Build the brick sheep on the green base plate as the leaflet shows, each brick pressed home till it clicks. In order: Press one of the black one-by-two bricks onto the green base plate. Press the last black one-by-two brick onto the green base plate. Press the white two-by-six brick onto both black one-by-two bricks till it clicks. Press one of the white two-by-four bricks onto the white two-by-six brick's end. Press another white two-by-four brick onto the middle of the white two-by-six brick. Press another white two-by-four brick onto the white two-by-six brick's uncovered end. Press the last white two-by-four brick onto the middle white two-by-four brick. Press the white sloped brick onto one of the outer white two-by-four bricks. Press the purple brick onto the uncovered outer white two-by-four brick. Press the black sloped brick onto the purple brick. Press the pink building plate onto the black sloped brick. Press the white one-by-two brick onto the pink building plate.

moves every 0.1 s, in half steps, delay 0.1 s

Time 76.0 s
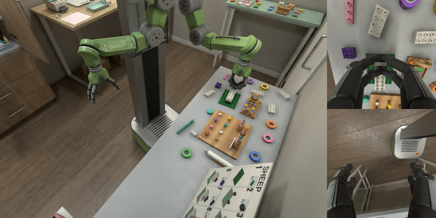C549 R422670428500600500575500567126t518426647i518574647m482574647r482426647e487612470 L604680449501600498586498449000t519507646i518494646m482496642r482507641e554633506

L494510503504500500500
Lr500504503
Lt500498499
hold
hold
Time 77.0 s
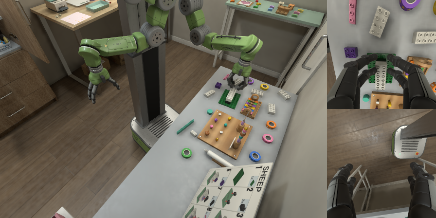C549 R423669428500600500575500567126t518426647i518574647m482574647r482426647e486612470 L604678449501600500586499449040t519529647i518473647m482471647r482531647e554633506

L498494502t500506500i500492500m500492500r500506500
Lt500501500m500499500r500501500
L498498502t500499500m500502500r500498500
Li500501500m500503500
Lt500499500r500498500
Lt500499500r500498500
hold
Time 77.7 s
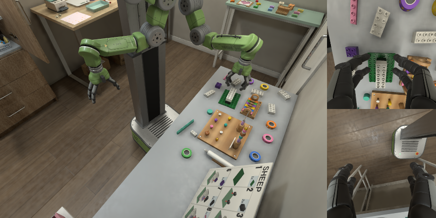C549 R423669428500600500575500567126t518426647i518574647m482574647r482426647e487612470 L604677449501600500586500449052t519534647i518466647m482465647r482535647e554632506

Li500501499m500501500
hold
Lm500501500r500499500
Lt500499500m500502500
Lr500499500
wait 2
Lt500495500i500505500m500506500r500494500
L500500502500500502500
Lt500495500m500506500r500494500
Lt500495500i500505500m500506500r500494500
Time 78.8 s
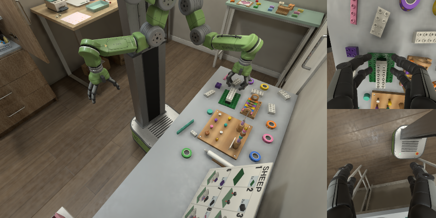C549 R423669428500600500575500567126t518426647i518574647m482574647r482426647e487612470 L604677449500600500586500449042t519529647i518471646m482471647r482529647e554632506

Lt500495500i500505500m500506500r500494500
Lt500495500i500505500m500506500r500494500
Lt500495500i500505500m500506500r500494500
Lt500495500i500505500m500506500r500494500
Lt500495500i500505500m500506500r500494500
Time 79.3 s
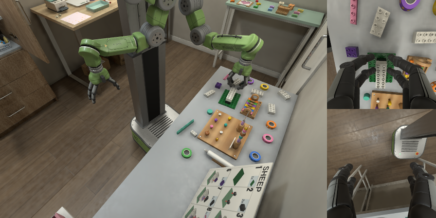C549 R423669428500600500575500567126t518426647i518574647m482574647r482426647e487612470 L604677449500600500586500449028t519521647i518477646m482480647r482521647e555632506

Lt500495500i500505500m500506500r500494500
Lt500495500i500505500m500506499r500494499
Lt500495500i500505500m500506499r500494499
Lt500495500i500505500m500506500r500494500
Lt500495500i500505500m500505500
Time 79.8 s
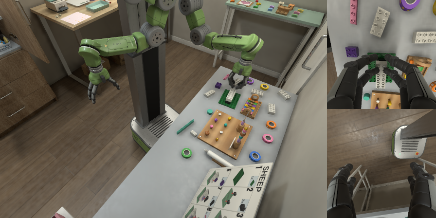C549 R423669428500600500575500567126t518426647i518574647m482574647r482426647e487612470 L604677449500600500586500449012t519513647i518485646m482489646r482512646e555632506

Lt500495500i500505500m500505500r500495500
Lt500495500i500505500m500505500r500494500
Lt500495500i500505500
Li500505500
Lt500499500i500503500r500497499
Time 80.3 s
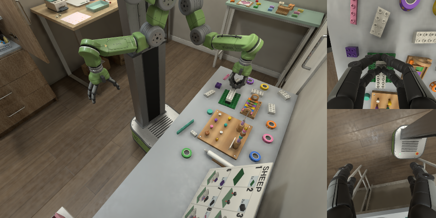C549 R423669428500600500575500567126t518426647i518574647m482574647r482426647e487612470 L604677449500600500586500449000t519506647i518491647m482493648r482507648e555632506

Lt500491496i500513494m500515493r500485493
Lt500490495i500514493m500516492r500484492
L498502500t500496498i500504498m500507497r500493497
L498506500498500500500i500504498
L498510502m500506497
L498512504t500497498r500494497
L500514502r500494497
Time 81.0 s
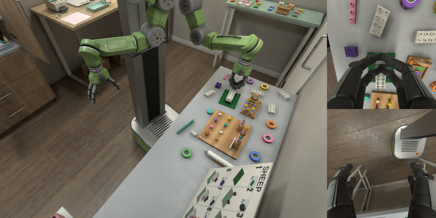C549 R422669428500600500575500567126t518426647i518574647m482574647r482426647e487612470 L604678449500600499586500449000t519505647i518492647m482494647r482506647e554633506

L500518502502500498500i500504498m500506497
L500524504504500498500r500495498
L497530506m500505498
L497536508506500501500r500497499
L497542510t500497499m500504499
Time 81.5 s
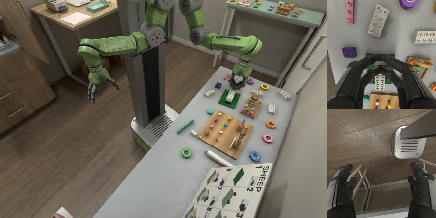C549 R422670428500600500575500567126t518426647i518574647m482574647r482426647e487612470 L604680449501600499586498449000t519505646i518492646m482494645r482504644e554633506

L497544510508500499500r500498501
L497546510m500503500r500498501
Lr500499502
Lm500502501
Lr500500502
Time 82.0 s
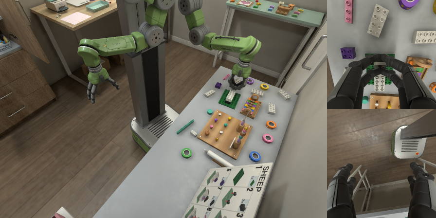C549 R422670428500600500575500567126t518426647i518574647m482574647r482426647e487612470 L604680449503600499586497449000t519505646i518492646m482493643r482504642e554633506

Lt500498498
Lm500501502r500501503
Lr500501503
Lt500497499m500500502r500501503
L497534510508500503500i500503499r500502503
L497524508506500503500m500499502
L495514506504500502500r500502503
L495506506
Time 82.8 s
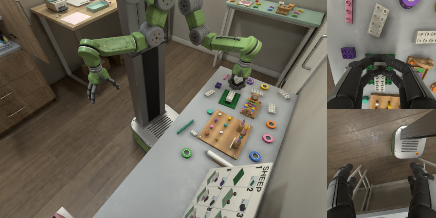C549 R422670428500600500575500567126t518426647i518574647m482574647r482426647e487612470 L604680449501600499586499449000t519505646i518492646m482494642r482505641e554633506

L495504506m500499502
L496504504502500500500
hold
hold
Lt500498499
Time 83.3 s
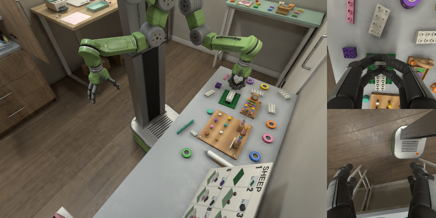C549 R422669428500600500575500567126t518426647i518574647m482574647r482426647e487612470 L604680449500600499586499449000t519505646i518492646m482494644r482506643e554633507

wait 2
L496496502
L494482497
L485480476r500499500
L471488453m500502500r500497500
L461496435m500504500r500496500
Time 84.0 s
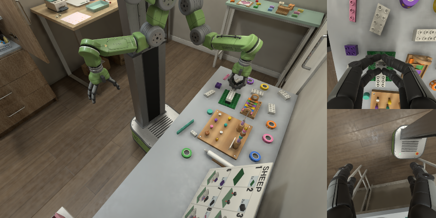C549 R423669428500600500575500567126t518426647i518574647m482574647r482426647e486612470 L601677445500600500586500449000t519506646i518492646m482493645r482507644e555631504

L456498427
L456500429
L461500435
L471504453
L483512476
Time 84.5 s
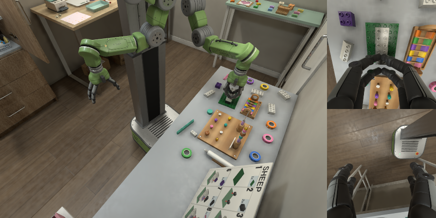C549 R422669428500600500575500567126t518426647i518574647m482574647r482426647e487612470 L590677427500600500586500449000t519506646i518492646m482493646r482507645e555628493

L491516491
L496516498t500497499
L500512502t500489495i500515493m500515493r500485493
L498512502498500502500t500478487i500531480m500532479r500468479
Lt500469478i500542467m500542465r500458465
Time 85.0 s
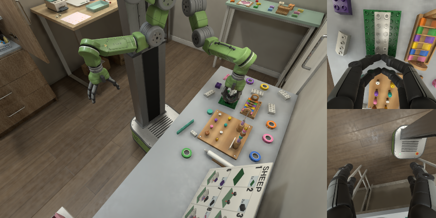C549 R422669428500600500575500567126t518426647i518574647m482574647r482426647e487612470 L589679424501600500586499449000t519504645i518493645m482495645r482505645e555629492

Lm500542465r500458466
L497510506t499471480m500542466
hold
Lr500458467
L496516504m500543466
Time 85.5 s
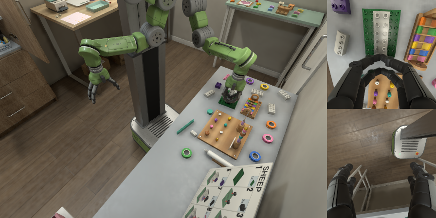C549 R422669428500600500575500567126t518426647i518574647m482574647r482426647e487612470 L589680424501600499586499449000t519502644i518493645m482495645r482504644e555629493

L496524502498500504500
L494532501i500542467r500457466
L494540501498500504500
L494544501497500506500m500544465
Li500542468
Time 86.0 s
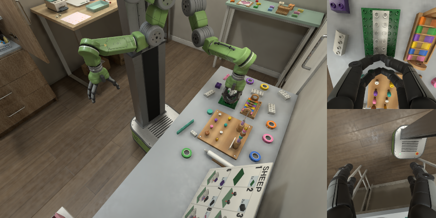C549 R422669429500600500575500567126t518426647i518574647m482574647r482426647e487612470 L589680424501600498586498449000t519501643i518493645m482495646r482504645e555629492

L492546503
hold
L491538505499500506500t499473482m500544464
L493528505
L493520505502500504500
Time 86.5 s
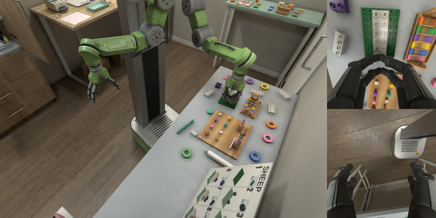C549 R422670428500600500575500567126t518426647i518574647m482574647r482426647e486612470 L589680423501600498586498449000t519501643i518493644m482495646r482504646e555629492

L495510508
L495508508
hold
L495508506
L495508506500500502500
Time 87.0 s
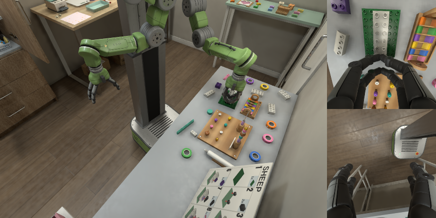C549 R422669428500600500575500567126t518426647i518574647m482574647r482426647e486612470 L589680424501600499586499449000t519502644i518493645m482495646r482504646e555629492

hold
hold
L497502506t500474482i500541470m500542466r500459467e500508502
L497494506t500489492i500525485m500525483r500476483
L500476504t500514501i500494499m500493498r500508498
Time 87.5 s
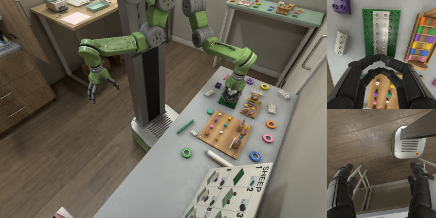C549 R422670428500600500575500567126t518426647i518574647m482574647r482426647e486613470 L589680424500600500586500449000t519502644i518493645m482495646r482504646e555630493

L503458508500502500500t499528503i500476502m500474501r500527501
L516462534500506500500t499526503i500474503m500474502r500527502
L529476562500512500500i500480502
L539490581500518500500t500506500m500491500
L545500587500520500500r500503500
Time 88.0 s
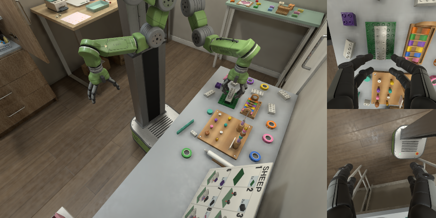C549 R422669428500600500575500567126t518426647i518574647m482574647r482426647e486613470 L592672431500600499583499445043t518530647i518471647m482471647r482529647e555629496

L546506590502520500500
L547506588502520500500
L545506587502520500500
L543508587502520500500
L540508577500518498500
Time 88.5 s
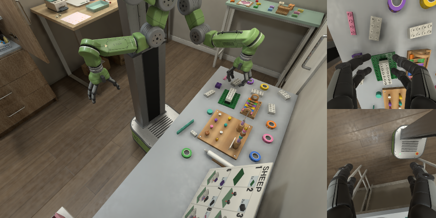C549 R423669428500600500575500567126t518426647i518574647m482574647r482426647e486613470 L607673457499600499570500428048t518532647i518468647m482468647r482532647e554633510

L533510566500514498500
L523516547502510498500
L513520528
L507512513500502500500
hold
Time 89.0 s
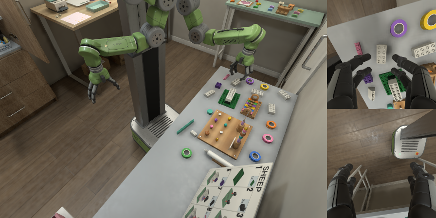C549 R423669428500600500575500567126t518426647i518574647m482574647r482426647e486613470 L614677471500600499562500422048t518532647i518468647m482468647r482532647e553635513

L498500500
hold
hold
hold
L498514500t500498500i500503500m500503500r500497500
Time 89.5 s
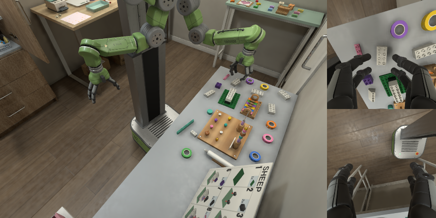C549 R423669428500600500575500567126t518426647i518574647m482574647r482426647e486613470 L614677471500600499562500422048t518532647i518468647m482468647r482532647e553635514

L498532500502500498500t500492498i500510498m500511498r500489498
L498542500t500497499i500503499m500504499r500496499
L498542498t500501500i500499500m500499500r500502500
L498534500i500496501r500505501
L498524502
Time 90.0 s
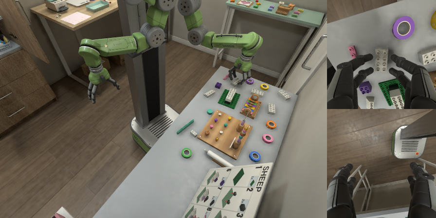C549 R423669428500600500575500567126t518426647i518574647m482574647r482426647e486613470 L614688470500600500562500422042t518529646i518471646m482472646r482529646e552637514

hold
L498502502
hold
hold
Lt500498500i500502500m500502500r500498500
L500500500t500496500i500505500m500504500r500495500
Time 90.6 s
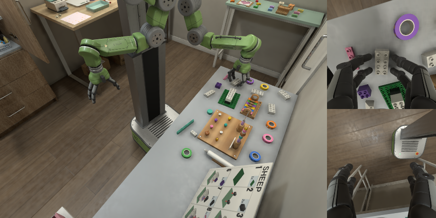C549 R423669428500600500575500567126t518426647i518574647m482574647r482426647e486613470 L614689470500600500562500422043t518530646i518471646m482471646r482530646e551637514

L500502500498502500500t500496500m500504500
Lt500496500i500504500m500504500r500495500
L498502502500500500500t500496500i500504500m500504500r500496500
Lt500496500i500504500m500504500r500496500
Lt500496500i500504500m500504500r500496500
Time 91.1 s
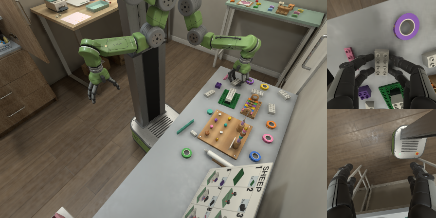C549 R423669428500600500575500567126t518426647i518574647m482574647r482426647e486613470 L614690470500600500562500421030t518523646i518477646m482477646r482523646e551637515

L500494500t500501500i500499500m500499500r500499500
L500484500t500488496i500518494m500517494r500482494
L498470500t500476489i500535483m500535483r500466483
L498458502t500467483i500545472m500546472r500455472
L500452502m500544473
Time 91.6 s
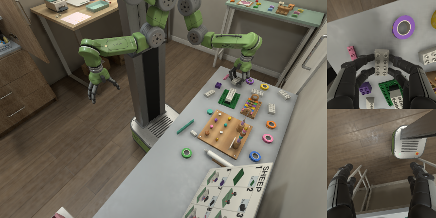C549 R423669428500600500575500567126t518426647i518574647m482574647r482426647e486613470 L614684470500600500562499421025t518521645i518480646m482479646r482520646e552636514

L500468502
Lr500457473
hold
L498498500
hold
hold
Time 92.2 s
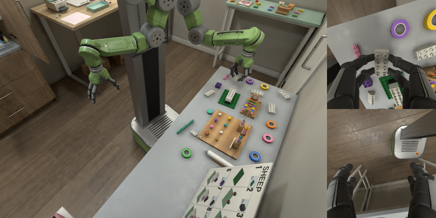C549 R423669428500600500575500567126t518426647i518574647m482574647r482426647e486613470 L614680470500600500562500421025t518520645i518480646m482479645r482520646e552635514

L495488493500486500500
L491478487500470500500
L488482481500454500500
L485488474500442500500
L483492468500434500500
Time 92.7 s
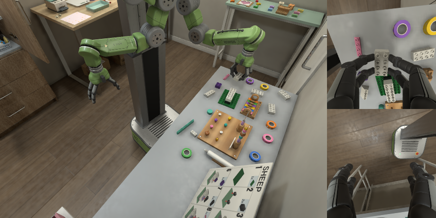C549 R423669428500600500575500567126t518426647i518574647m482574647r482426647e486613470 L612677467500600500577500436025t518520645i518480646m482479645r482520646e553634513

L483494468500430500500
L483494468500430500500
L481494468498430500500
L481496468498430502500
L481496468500428502500
